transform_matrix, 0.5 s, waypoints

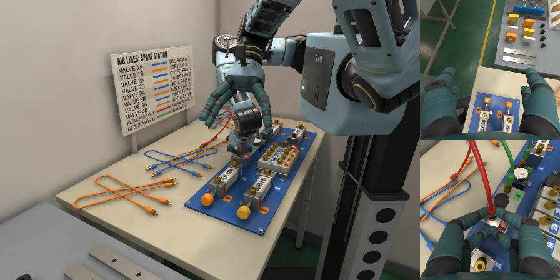R 301 -139 90, 2 -69 -72, -100 1 -4, 7, tips 18 -9 130, 19 14 130, -19 5 130, -19 -5 130. L 346 203 314, 22 60 -77, 94 -35 0, 112, tips 19 66 131, 19 -66 131, -19 -66 131, -19 66 131. Base. Camera 398 711 495, 1 -92 -40, -100 0 -2
right matrix: -0.033 -0.999 0.025 0.301 -0.723 0.007 -0.691 -0.139 0.690 -0.041 -0.722 0.090; gripper: 0.007; thumb: 0.018 -0.009 0.130; index: 0.019 0.014 0.130; middle: -0.019 0.005 0.130; ring: -0.019 -0.005 0.130
left matrix: 0.265 0.938 0.223 0.346 0.719 -0.346 0.602 0.203 0.642 0.001 -0.767 0.314; gripper: 0.112; thumb: 0.019 0.066 0.131; index: 0.019 -0.066 0.131; middle: -0.019 -0.066 0.131; ring: -0.019 0.066 0.131
base: 0.000 0.000 0.000

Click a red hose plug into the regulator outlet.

right matrix: -0.033 -0.999 0.025 0.301 -0.726 0.007 -0.688 -0.141 0.687 -0.041 -0.725 0.079; gripper: 0.000; thumb: 0.018 0.021 0.110; index: 0.021 -0.029 0.094; middle: -0.019 -0.035 0.092; ring: -0.019 0.035 0.093
left matrix: 0.266 0.938 0.222 0.346 0.719 -0.346 0.603 0.203 0.643 0.000 -0.766 0.314
